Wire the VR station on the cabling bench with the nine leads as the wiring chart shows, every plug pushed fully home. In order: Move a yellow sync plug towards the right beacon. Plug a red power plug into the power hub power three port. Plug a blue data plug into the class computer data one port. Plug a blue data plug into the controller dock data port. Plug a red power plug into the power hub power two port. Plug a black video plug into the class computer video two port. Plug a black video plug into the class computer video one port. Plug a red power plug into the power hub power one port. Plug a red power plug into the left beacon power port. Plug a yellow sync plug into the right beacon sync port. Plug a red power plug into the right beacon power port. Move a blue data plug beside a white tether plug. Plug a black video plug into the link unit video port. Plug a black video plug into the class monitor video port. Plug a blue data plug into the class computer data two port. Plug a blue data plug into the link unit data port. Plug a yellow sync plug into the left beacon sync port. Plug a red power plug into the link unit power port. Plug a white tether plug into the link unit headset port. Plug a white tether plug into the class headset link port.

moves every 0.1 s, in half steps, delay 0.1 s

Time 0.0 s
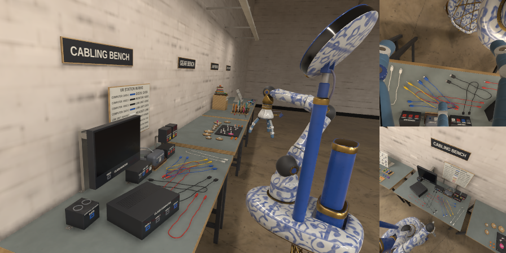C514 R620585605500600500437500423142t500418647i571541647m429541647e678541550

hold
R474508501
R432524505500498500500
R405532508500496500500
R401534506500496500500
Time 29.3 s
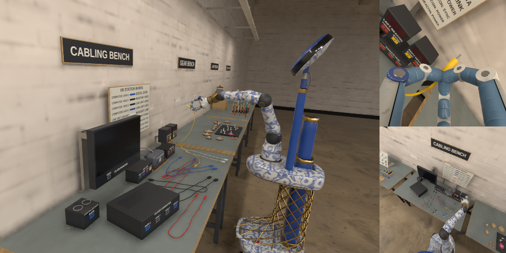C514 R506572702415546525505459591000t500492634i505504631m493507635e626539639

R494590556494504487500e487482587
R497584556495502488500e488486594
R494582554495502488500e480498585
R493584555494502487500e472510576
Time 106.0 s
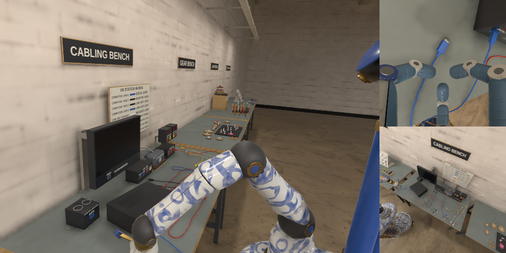C514 R469654420488584553575472560024t500480633i517510633m483510633e540549395

R498520507500510500500e482514510
R501510504
R500502503
hold
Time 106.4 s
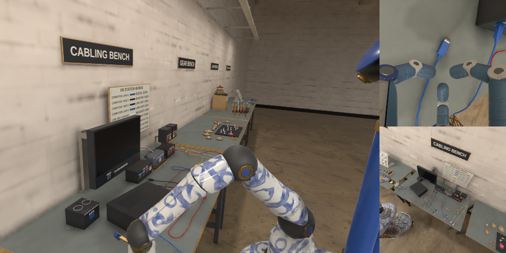C514 R468657422492584554579472555024t500480633i517510633m483510633e536553397

hold
R495510512e491504511
R490522525e482510522
R487530530e479516522
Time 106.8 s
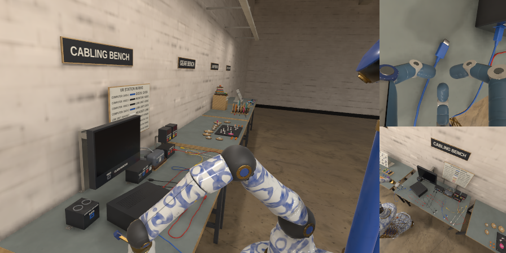C514 R467659424492584554579472555024t500480633i517510633m483510633e535553398

R487530530
R493528519
R498524507
R500520500
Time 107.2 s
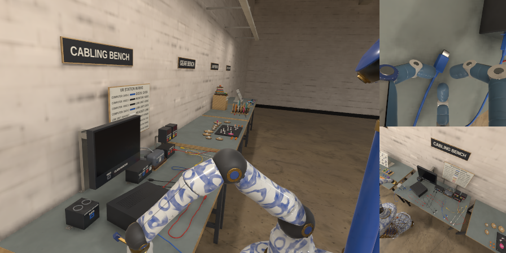C514 R465665429492584554579472555024t500480633i517510633m483510633e530557401

R500516500
R500512500
R501510501
R501510501500498500500
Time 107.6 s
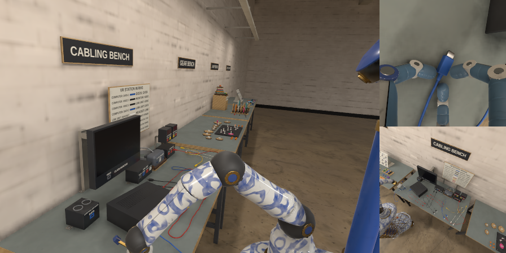C514 R465668429491584554579473555023t500481632i517510633m483510632e529559401

Rm500499500
R501510501501500499500t500498501
Rm499499501
R501508501t500502501i498499500m501498501
R501506501t500504501i496498500m503497501
